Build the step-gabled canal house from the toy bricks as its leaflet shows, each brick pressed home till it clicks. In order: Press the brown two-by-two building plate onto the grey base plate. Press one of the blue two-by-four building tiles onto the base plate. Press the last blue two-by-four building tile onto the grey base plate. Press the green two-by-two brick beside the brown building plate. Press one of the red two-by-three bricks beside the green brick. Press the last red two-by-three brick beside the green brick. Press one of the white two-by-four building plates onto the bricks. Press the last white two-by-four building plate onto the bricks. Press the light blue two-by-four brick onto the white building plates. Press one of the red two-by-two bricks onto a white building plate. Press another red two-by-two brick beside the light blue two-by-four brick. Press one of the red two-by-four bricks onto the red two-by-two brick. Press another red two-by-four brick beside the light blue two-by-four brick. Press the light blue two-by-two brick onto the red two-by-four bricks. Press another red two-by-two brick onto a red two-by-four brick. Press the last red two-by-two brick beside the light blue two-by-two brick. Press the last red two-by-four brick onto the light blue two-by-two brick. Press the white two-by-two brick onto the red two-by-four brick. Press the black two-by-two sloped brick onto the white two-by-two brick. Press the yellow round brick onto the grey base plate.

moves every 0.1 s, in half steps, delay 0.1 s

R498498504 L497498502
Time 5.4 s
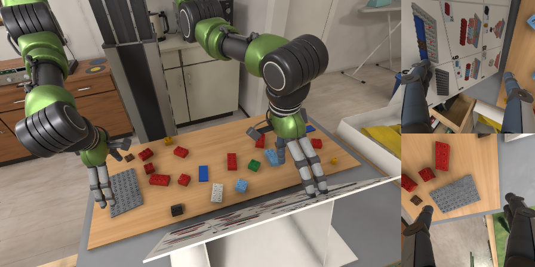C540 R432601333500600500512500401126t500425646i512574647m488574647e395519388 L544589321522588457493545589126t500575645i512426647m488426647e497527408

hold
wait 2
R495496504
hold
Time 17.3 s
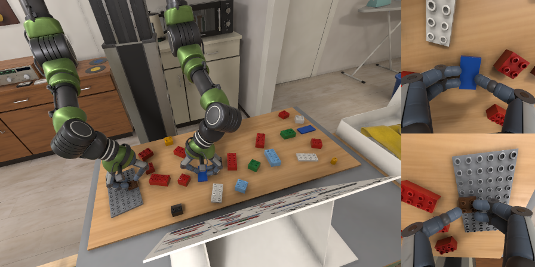C540 R432628348500600500409500459017t500482629i512516631m488516631e380541413 L490632357500600500400500500021t500519629i512481631m488481630e481545433

Rt500503499i500498499m500498499
Rt500501501i500501500m500501500
Rt500501500i500499500m500499500
Rt500500501i500501501m500501501
R498506501
R498512501
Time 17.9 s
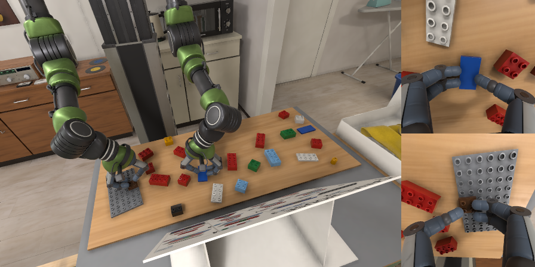C540 R432628348500600500409500459014t500484629i512515631m488515631e380541413 L490632357500600500400500500021t500519629i512481631m488481630e481545433

R498518501
R498522501
R498524504500498500500
R498526504
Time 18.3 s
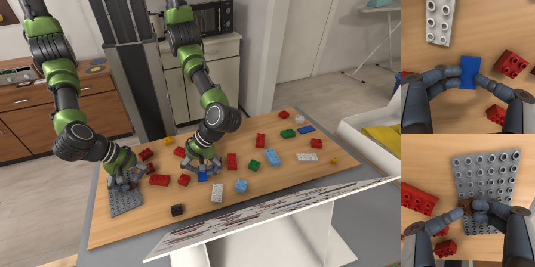C540 R432630347500600500409500459013t500484629i512514629m488514629e381540411 L490632357500600500400500500021t500519629i512481631m488481630e481545433

hold
hold
Ri500503503m500503503 Lt500494497m500503499
Rt500502499i500501502m500501502
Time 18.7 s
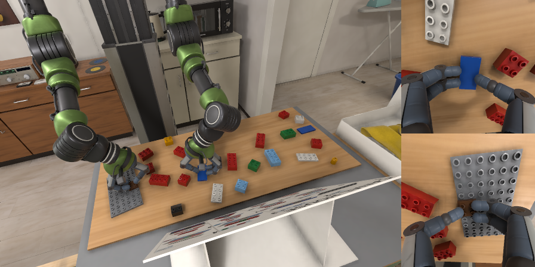C540 R432630347500600499409500458012t500484629i512514628m488514628e381540410 L490632357500600500400500500021t500519629i512481631m488481630e481545433

Rt500504499i500499502m500499502
R498518504t500504499i500499502m500499502
R498506504t500500499i500502503m500502503 L500496500
R496492505t500492501i500510503m500509503 L499490498
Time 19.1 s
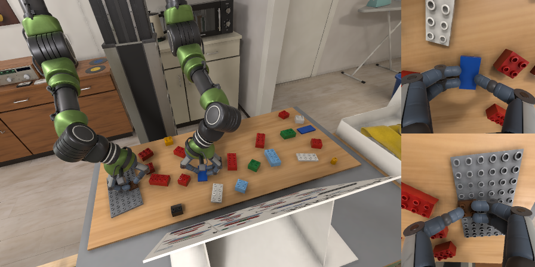C540 R432631347500600500409500458011t500485628i512513627m488514627e381540410 L490632357500600500400500500021t500519628i512481631m488481631e481545433

R493474508500502500500t500487502i500514504m500514504 L496474498
R488454511500504500500t500487502i500515503m500514503 L489456498500498500500
R471436521500508500500t500492501 L464440492498492501500
R450428537500514500500i500504500 L437434482498486501500
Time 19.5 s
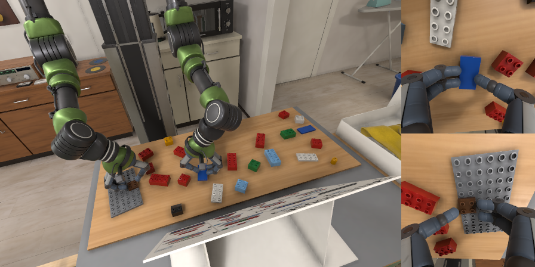C540 R431626348500600500409500459036t500473630i512526631m488526631e378543416 L489627356500600500400500499021t500519628i512481631m488481631e480546436

R430430550500520500500i500501500m500501500 L407444469498482501500
R416436558500524500500 L386462460498478501500
R408444561500526500500 L374482454500474503500
R403452564500530500500 L371496451500470503500
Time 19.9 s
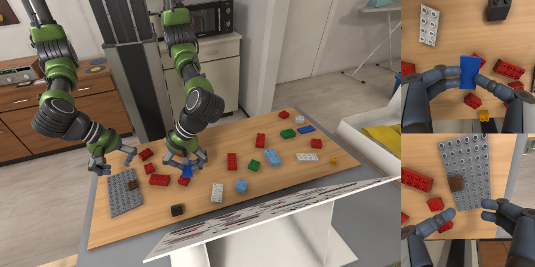C540 R419614356500600499404500471040t500471630i512528631m488528631e368549433 L473619350500600500401500487021t500519628i512481631m488481631e475547436

R403458567500532500500 L373508453500470503500
R401464568503534500500 L375518456500470503500
R406470568501534502500 L385524459498470504500
R414478562501532502500 L398528464498474504500
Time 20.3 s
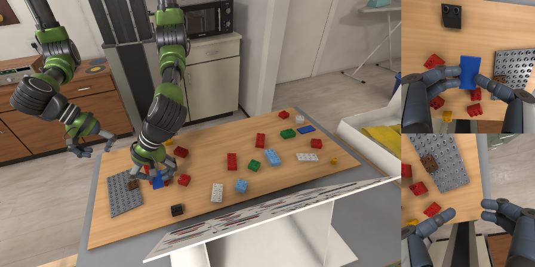C540 R404607366500600499401500487040t500471630i512528631m488528631e362551447 L453620342499600500404499472021t500519628i512481631m488481631e471546432

R428490551501528502500 L425530473498480504500
R446498538500522500500 L452528483498486501500
R470502523 L478520491
hold
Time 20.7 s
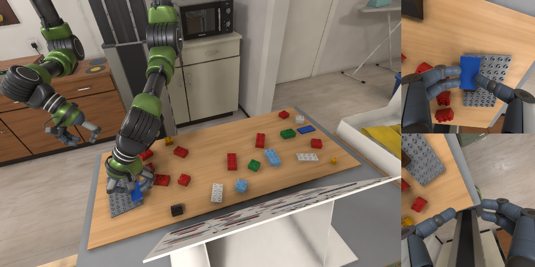C540 R390605375501600500400501506040t500471630i512528631m488528631e359551463 L438625337497600500409497458021t500519628i512481631m488481631e466543426

hold
R500500503
hold
L500500503
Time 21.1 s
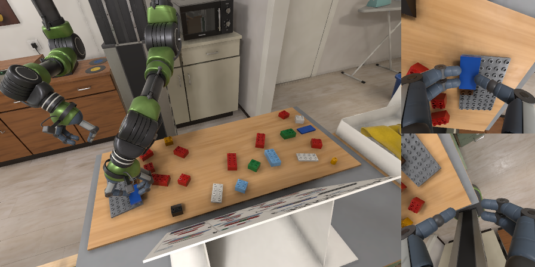C540 R389605376500600500400500507040t500471630i512528631m488528631e359551463 L438626336497600499409497458021t500519628i512481631m488481631e466543426

L498506501503500500500
L498514501507500502500
L498520501
L500524503
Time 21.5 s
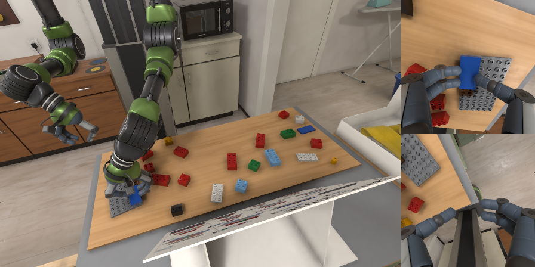C540 R389605376500600500400500507040t500471630i512528631m488528631e359551463 L437628336496600502409497458021t500519628i512481631m488481631e465541423

L499516506502500499500
L500504507
L499502508
L496502505
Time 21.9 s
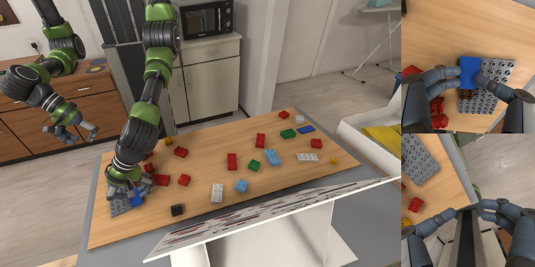C540 R389605376500600500400500507040t500471630i512528631m488528631e359551463 L437630337497600502409498458021t500519628i512480631m488480631e465541422

L498502501
L500502500
L501504502
L501506504t500496498m500503499
L501504504t500499500i500502500m500501500
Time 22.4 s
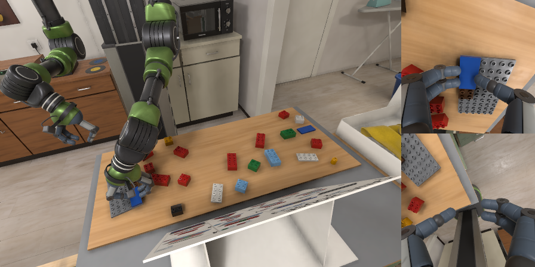C540 R389605376500600500400500507040t500471630i512528631m488528631e359551463 L437630337497600502409498458021t500519628i512480630m488480631e465541421

L501500504t500501500i500499500m500499500
Lt500502500i500498500m500498500
L500500503500500500500t500504500i500496500m500496500
L500494503498500497500t500505500i500495500m500495500
L498488501495500494500t500497502i500504500m500505500
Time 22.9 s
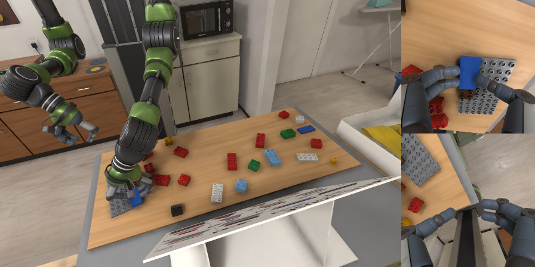C540 R389605376500600500400500507040t500471630i512528631m488528631e359551463 L437630337497600503409498458026t500521628i512478631m488478631e465541422

L498488501495500494500t500497501i500505500m500505500
L498492501t500496501i500505500
Lt500496500i500505500m500505500
Lt500498499i500501499m500502499
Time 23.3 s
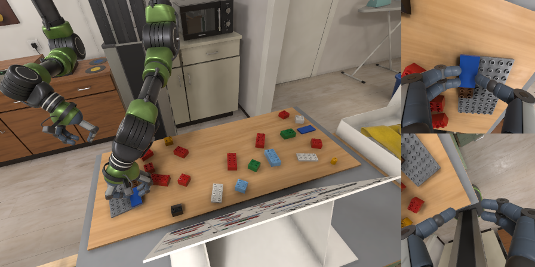C540 R389605376500600500400500507040t500471630i512528631m488528631e359551463 L437629337500600500409500458020t500519629i512481631m488482631e464542424

Lt500496498i500503499m500503498
Lt500499500i500501500m500501500
Lt500498500i500502500m500502500
Lt500501501i500501501m500500501
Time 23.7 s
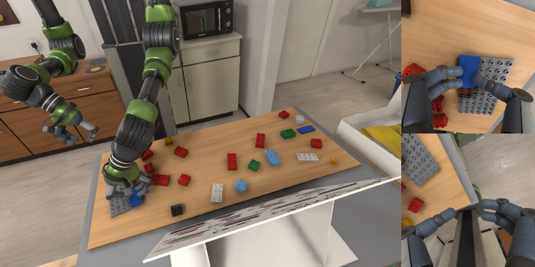C540 R389605376500600500400500507040t500471630i512528631m488528631e359551463 L437629336500600500409500458014t500515629i512485630m488485630e464542424

Lt500499500i500501500m500501500
Lt500501501
L501502502
L501506502
L501516502
L500524503
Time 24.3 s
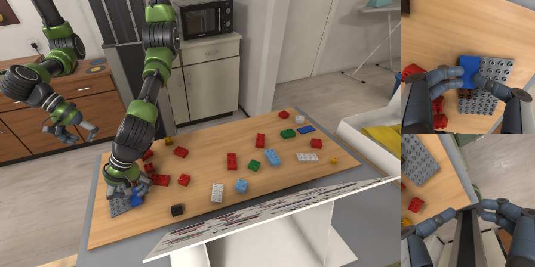C540 R389605376500600500400500507040t500471630i512528631m488528631e359551463 L437629336500600500409500458013t500515629i512485630m488486630e464542423

L501532504i500500501m500499501
L504538505
L504538505t500504504
hold
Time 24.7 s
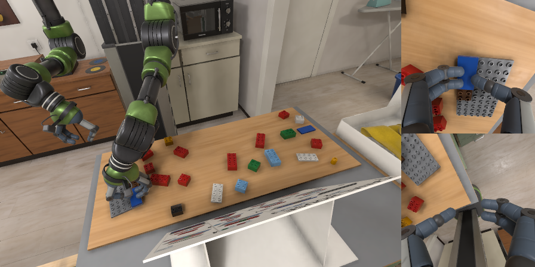C540 R389605377500600499400500507040t500471630i512528631m488528631e359551463 L436630336500600499409499458011t500513626i512485629m488485628e464540421

Lt500505505i500499503m500499503
Lt500506506m500499504
Li500499504
L505534506t500507507m500498505
L505522506i500499505
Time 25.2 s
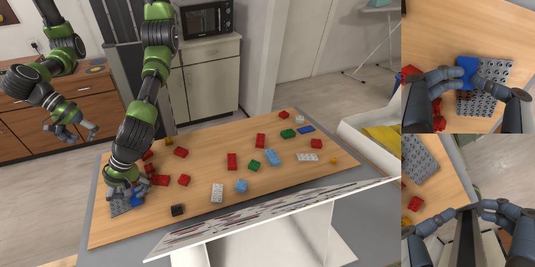C540 R389605377500600499400500507040t500471630i512528631m488528631e359551463 L436630336500600499409499458011t500513626i512485629m488485628e464541421

L505508506t500515508i500492505m500492505
L505502506t500525506i500482504m500482504
L504500505t500528505i500479503m500479503
L501498504t500515501i500481501m500480502
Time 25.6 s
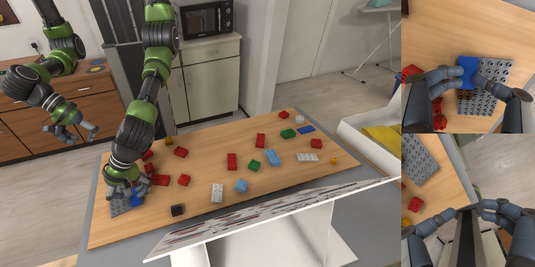C540 R389605376500600500400500507040t500471630i512528631m488528631e359551463 L437630336500600500409500458023t500522631i512482631m488482631e464542423

Lt500499497i500495498m500495499
L500494503t500493497i500503498m500503498
L500498500t500493498i500506498m500507498
Lt500496499
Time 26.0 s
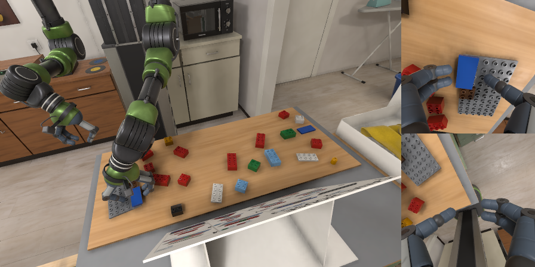C540 R389605376500600500400500507040t500471630i512528631m488528631e359551463 L437630336500600500409500458047t500532630i512468631m488468632e464542423

L499500498500498500500
L500500500
Li500501500
hold
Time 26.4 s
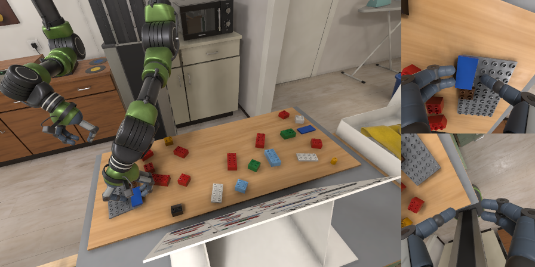C540 R389605376500600500400500507040t500471630i512528631m488528631e359551463 L437630336500600500410500457041t500530630i512471631m488472631e464541423

Lt500496500i500504500m500505500
Lt500495500i500505500
Lt500495500i500505500m500505500
Lt500495500i500505500m500505500
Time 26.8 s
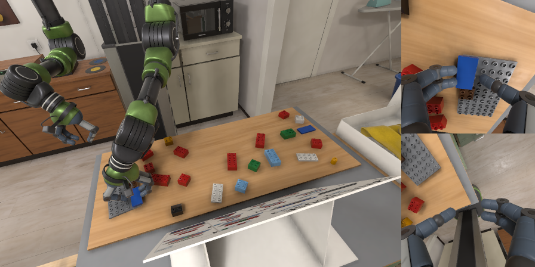C540 R389605376500600500400500507040t500471630i512528631m488528631e359551463 L437630336500600500410500457034t500526630i512475631m488476631e464541423

Lt500495500i500505500m500505500
Lt500495500i500505500m500505500
Lt500495500i500505500m500505500
Lt500495500i500505500m500505500
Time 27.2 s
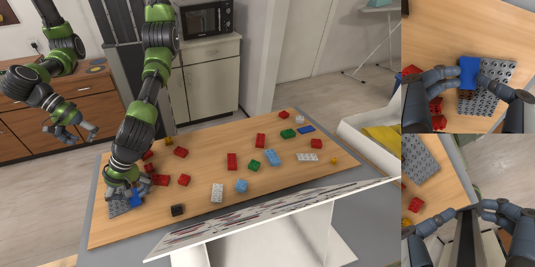C540 R389605376500600500400500507040t500471630i512528631m488528631e359551463 L437630336500600500410500457022t500520630i512481631m488481631e464541423

Lt500495500i500500499m500500499
Lt500498499i500501499m500502499
Lt500496497i500503498m500504498
Lt500495496i500506498m500506497
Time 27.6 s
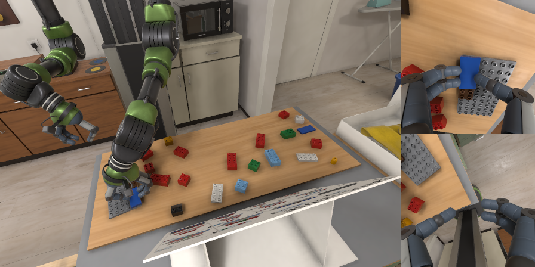C540 R389605376500600500400500507040t500471630i512528631m488528631e359551463 L437629336500600500410500457021t500519630i512481631m488481631e464541423

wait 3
L500500503
hold
L500498503
L500496503
L501494502
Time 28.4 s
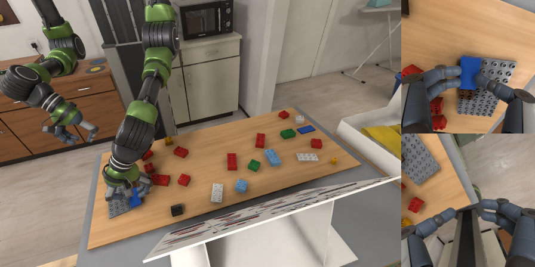C540 R389605376500600500400500507040t500471630i512528631m488528631e359551463 L437630336500600500410500457021t500519629i512481631m488481631e464541423

L501492502
L501492502
Lt500497499m500503500
Lt500498500i500502499
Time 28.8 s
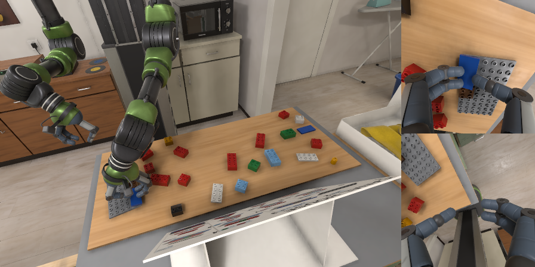C540 R389605376500600500400500507040t500471630i512528631m488528631e359551463 L437629336500600500410500457011t500514627i512486629m488486629e464542423

Lt500498500m500502500
Lt500498500i500502500m500502500
Lt500498500i500502500m500502500
Lt500498500i500502500
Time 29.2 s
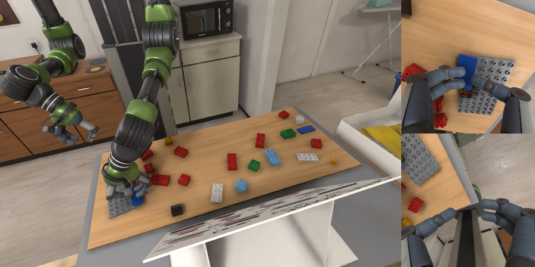C540 R389605376500600500400500507040t500471630i512528631m488528631e359551463 L437629336500600500410500457007t500512626i512487629m488488629e464542423

Lt500498500i500502500m500502500
Lt500498500i500502500m500502500
Li500502500m500502500
Lt500498500i500502500m500502500
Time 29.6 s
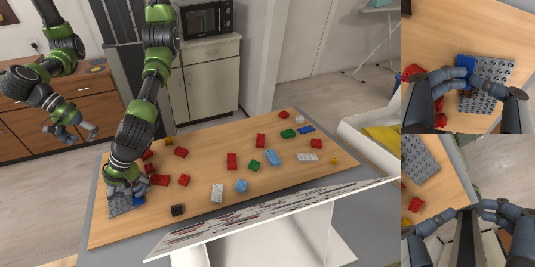C540 R389605376500600500400500507040t500471630i512528631m488528631e359551463 L437629336500600500410500457002t500509626i512490629m488491629e464542423

Li500502500m500502500
Lt500498500
Lt500498500i500502500m500502500
hold
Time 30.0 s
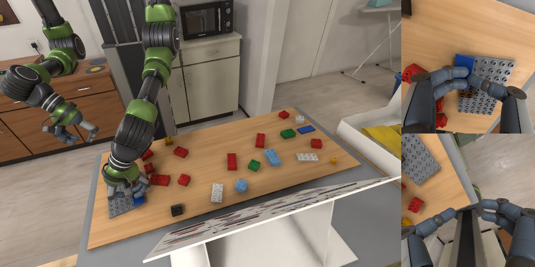C540 R389605376500600500400500507040t500471630i512528631m488528631e359551463 L437629336500600500410500457000t500507626i512492629m488493629e464542423

Lt500498500i500502500m500502500
Li500502500m500502500
L501496502t500498500
L509490498502498499500i500502500m500502500
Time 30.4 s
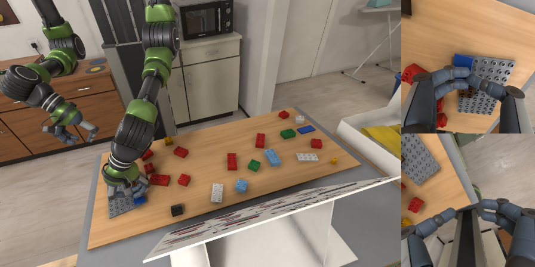C540 R389605376500600500400500507040t500471630i512528631m488528631e359551463 L437629336500600500410500457000t500506627i512494629m488494629e464542423

L521482494504492495500
L544482482509486488500t500498499i500502500m500502500
L563490473512480483500t500497499
L570508470513476480500
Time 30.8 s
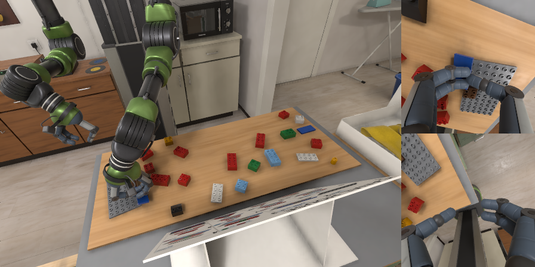C540 R389605376500600500400500507040t500471630i512528631m488528631e359551463 L442626334504600504412505452000t500506627i512495629m488495629e465541422

L565524474513478480500i500502499m500502499
L545534484m500503499
L524532492505492494500m500502499
L507522500t500504500i500496501m500496501
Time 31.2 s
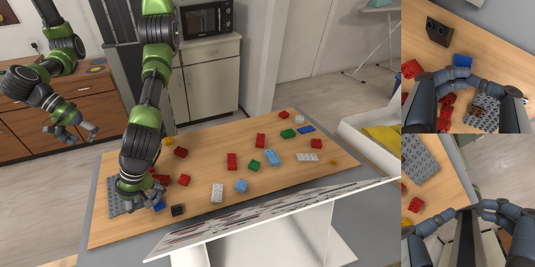C540 R389605376500600500400500507040t500471630i512528631m488528631e359551463 L452632330513598512420517443000t500505628i512495629m488496629e466534410

Lt500515502i500485502m500486502
Lt500518502i500483502m500477502
Lt500522502i500479501m500480501
Li500483500m500486500
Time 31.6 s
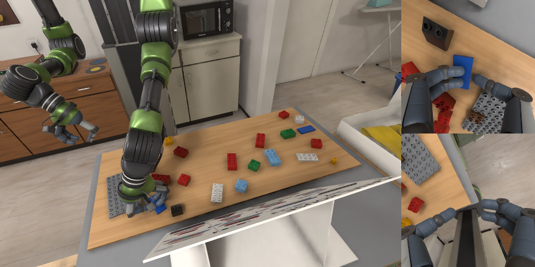C540 R389605376500600500400500507040t500471630i512528631m488528631e359551463 L453633329513598512420518443025t500521629i512480631m488478631e466532408

Lt500510501i500490500m500494500
Lt500508501i500497500
Li500501500
Lt500507502
hold
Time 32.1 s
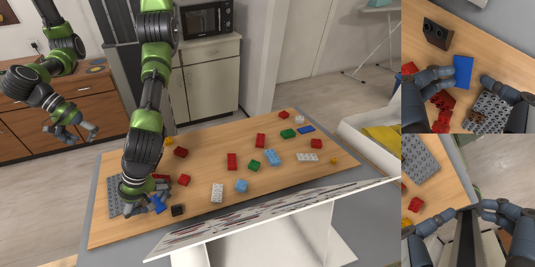C540 R389605376500600500400500507040t500471630i512528631m488528631e359551463 L453632329513598512420517443040t500529628i512472630m488472631e466532408

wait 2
Lt500506503
hold
L498496504
L500490503498500501500t500506503
L504480505492500506500
L509468506487500512500
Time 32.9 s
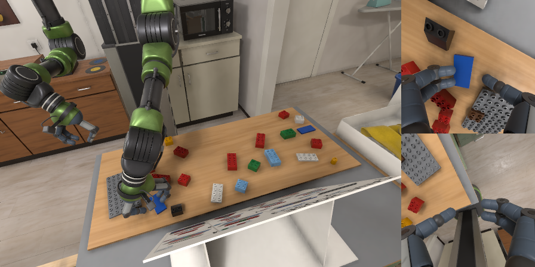C540 R389605376500600500400500507040t500471630i512528631m488528631e359551463 L453631329512599511420516442045t500534631i512472630m488472631e466535411

L514460509482500519500t500497499
L514458509483500520500t500495498
L509472508486500515500
hold
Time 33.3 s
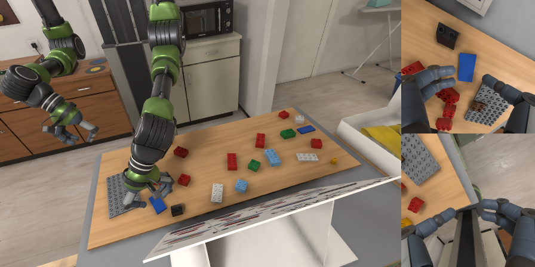C540 R389605376500600500400500507040t500471630i512528631m488528631e359551463 L455625330501600501419501441041t500530630i512472630m488472631e470541422

L501496502
hold
hold
L499518506500502500500
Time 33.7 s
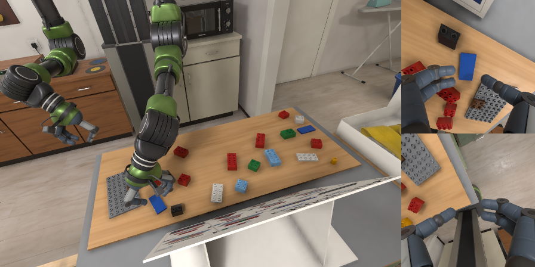C540 R389605376500600500400500507040t500471630i512528631m488528631e359551463 L455624330500600500419500441040t500529629i512472630m488472631e470542423

L500538507500504500500t500496500i500504500m500505500
L500548507t500495500i500505500
L501542504t500495500m500505500
L500528503t500495500i500505500m500505500
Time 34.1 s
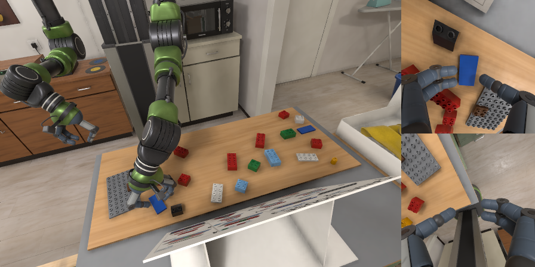C540 R389605376500600500400500507040t500471630i512528631m488528631e359551463 L455631331500600500418500443033t500526629i512475630m488476631e470541421

Lt500495500i500505500m500505500
Lt500495500i500505500m500505500
Lt500498500i500499500m500500499
L500498503t500499499i500501499m500502499
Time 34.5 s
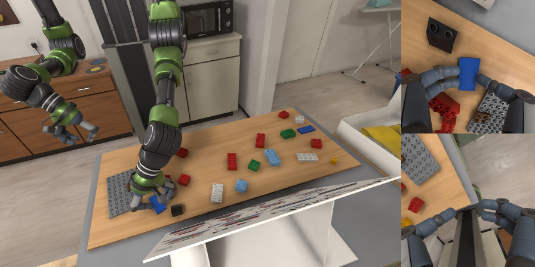C540 R389605376500600500400500507040t500471630i512528631m488528631e359551463 L455633331500600500418500443025t500521630i512479631m488479631e470540419

L498496501t500497498i500502499m500503498
L498494501m500503499
L500494503m500503499
Lt500498499i500502499m500503499
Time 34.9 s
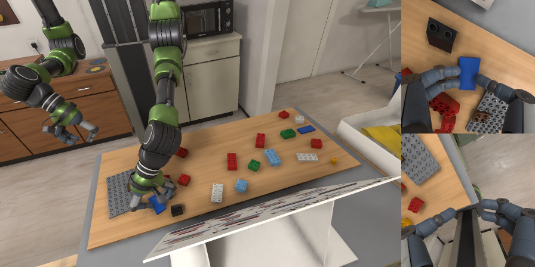C540 R389605376500600500400500507040t500471630i512528631m488528631e359551463 L455633331500600500418500443022t500519628i512480630m488481630e470540419

L500496503t500497499i500503499m500503499
hold
Lt500496498m500504499
Li500503499
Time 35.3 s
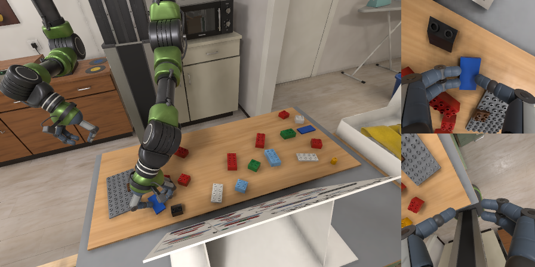C540 R389605376500600500400500507040t500471630i512528631m488528631e359551463 L455632331500600500418500443021t500519628i512481630m488481630e470540420

L501498502
L501496502
L500490503
L494480505500502500500
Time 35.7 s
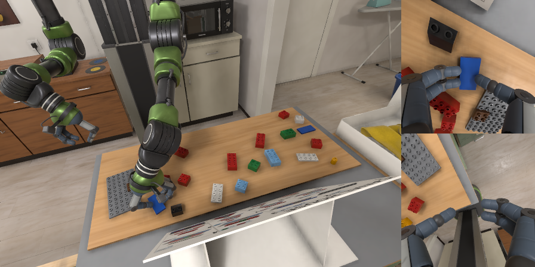C540 R389605376500600500400500507040t500471630i512528631m488528631e359551463 L455632331500600500418500443021t500519628i512481630m488481630e470540420

L482472506500506500500
L461470511500514503500
L440472517498522504500
L427480519498526504500
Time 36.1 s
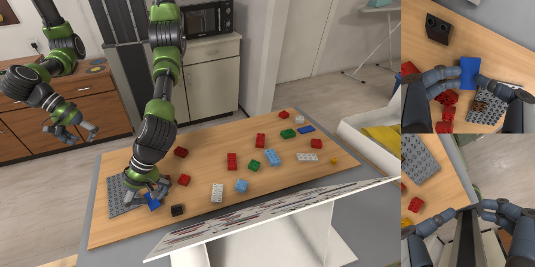C540 R389605376500600500400500507040t500471630i512528631m488528631e359551463 L451628332499600500415499447021t500519628i512481630m488481630e469541422

L427486519498524504500
L442496516500520503500
L460504513500514503500
hold
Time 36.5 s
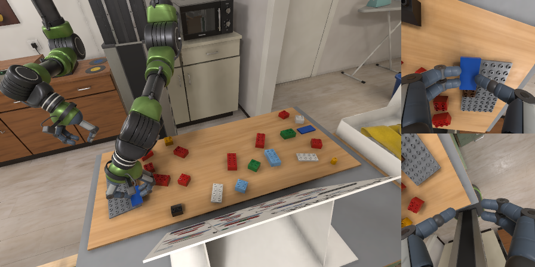C540 R389605376500600500400500507040t500471630i512528631m488528631e359551463 L438626335497600499408497460021t500519628i512481630m488481630e465542423

hold
hold
hold
L498516504
L496530508498500501500
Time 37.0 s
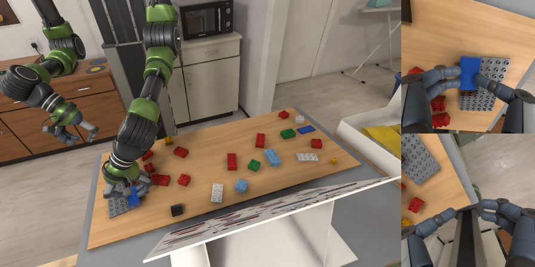C540 R389605376500600500400500507040t500471630i512528631m488528631e359551463 L437627335497600499408497461021t500519628i512481630m488481630e465542423

L497526510
L499510508
L498502507
L495502504
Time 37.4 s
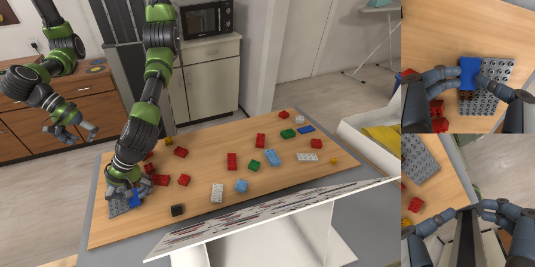C540 R389605376500600500400500507040t500471630i512528631m488528631e359551463 L437630336496600498408496461021t500519628i512481630m488481630e465541423

L497500500
L502500499
L500502500
L500504503t500497499
